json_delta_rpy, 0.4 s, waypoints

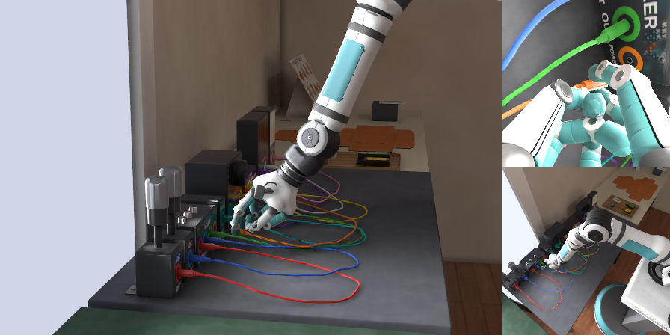R 717 180 34, 60 0 -80, 25 -95 19, 13, tips 0 13 126, 18 -8 149, 7 10 145, 15 -10 105, 22 8 81. Base. Camera 407 1730 519, 18 -96 -21, -98 -19 0

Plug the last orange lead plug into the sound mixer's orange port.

{"arm": {"position": {"x": 6.2, "y": 3.4, "z": 3.6}, "rotation": {"roll": -0.1, "pitch": 2.1, "yaw": -0.5}, "grip": 0.16, "thumb": {"thumb_x": 0.0, "thumb_y": 15.0, "thumb_z": -25.0}, "index": {"index_x": -10.6, "index_y": 18.6, "index_z": -9.0}, "middle": {"middle_x": 3.4, "middle_y": -19.4, "middle_z": -9.2}, "ring": {"ring_x": -2.5, "ring_y": -7.0, "ring_z": -12.0}, "little": {"little_x": -1.8, "little_y": -2.2, "little_z": 12.8}}}
